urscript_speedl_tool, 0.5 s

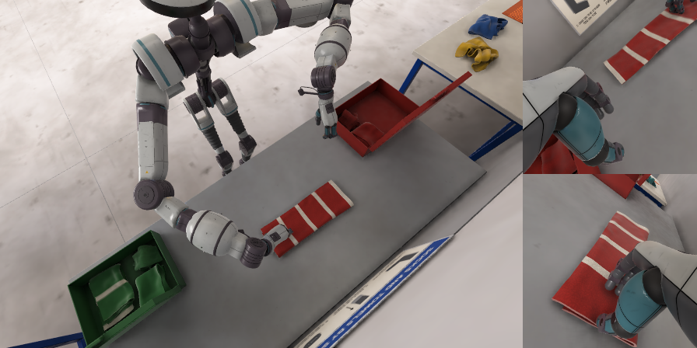R -11 1143 212, 1 100 2, 81 -2 59, 45, tips 21 25 153, 30 91 155, 6 90 154. L 220 998 697, -3 99 10, -41 -10 91, 55, tips 21 -20 153, 30 -96 154, 6 -96 154. Base. Camera 1988, -6 90 42, 100 7 0

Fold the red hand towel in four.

speedl(in_tool([0.001, 0.008, 0.001, 0.00, 0.00, 0.00]), a=5) # right
rq_move(184) # right
set_thumb([0.000, 0.010, 0.000]) # right
set_index([0.000, -0.019, -0.001]) # right
set_middle([0.000, -0.013, 0.001]) # right
speedl(in_tool([0.000, 0.000, 0.000, 0.00, 0.00, 0.00]), a=5) # left
rq_move(136) # left
set_thumb([0.000, 0.000, 0.000]) # left
set_index([0.000, 0.000, 0.000]) # left
set_middle([0.000, 0.000, 0.000]) # left
set_base([0.000, 0.000, 0.000])
